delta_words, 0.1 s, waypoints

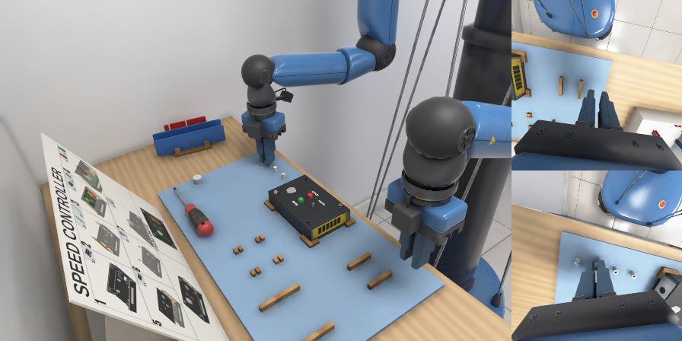R -26 533 812, 0 100 0, 83 0 -55, 8. L 198 471 410, 0 100 0, 51 0 -86, 12. Camera 566, -6 57 82, 99 10 0

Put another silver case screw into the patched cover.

R up 7 close 8 L down 1 away 1 cw 1
